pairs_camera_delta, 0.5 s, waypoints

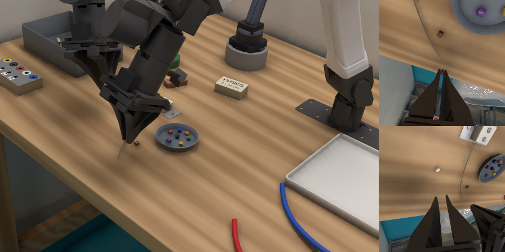R -156 -77 965, 6 98 17, 96 -2 -27, 15. L -100 17 865, -47 85 23, 75 52 -41, 7. Camera 556, 9 -83 -56

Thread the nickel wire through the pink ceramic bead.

R: position x=+2 y=+9 z=-13 rotation rx=-2.2 ry=-0.8 rz=+5.0 grip=+5 | L: position x=+11 y=+9 z=-1 rotation rx=+6.8 ry=-12.4 rz=+9.1 grip=-2
